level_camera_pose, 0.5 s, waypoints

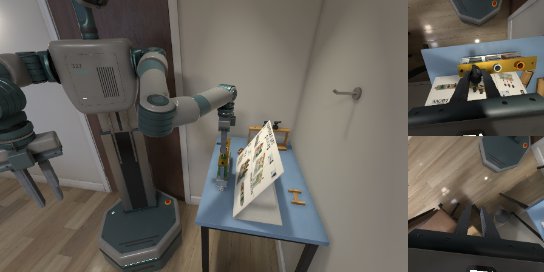R -396 364 347, 0 100 0, 82 -1 57, 26. L 86 478 752, 0 100 0, 15 0 99, 32. Base. Camera 1431, -1 48 88, 100 1 0
R401591337500600500582499557026 L521619438500600500515500599032 B500500500

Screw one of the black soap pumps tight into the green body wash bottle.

L522622438500600500515500599022
